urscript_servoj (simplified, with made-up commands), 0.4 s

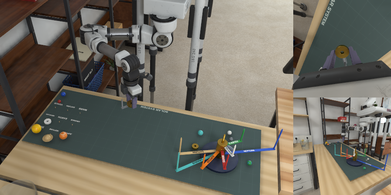R joints 77 90 -83 135 -85 96 -78, 572 -57 136, 0 -2 -100, 68 73 -1, 41. Torso joints 640. Base. Camera 1542 305 1086, -72 -21 -66, -29 96 0
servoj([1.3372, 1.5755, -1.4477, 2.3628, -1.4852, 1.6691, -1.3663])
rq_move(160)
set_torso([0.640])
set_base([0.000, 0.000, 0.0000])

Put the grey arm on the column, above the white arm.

servoj([0.9452, 1.6237, -1.4114, 2.2611, -1.4310, 1.6676, -1.2466])
rq_move(183)
set_torso([0.641])
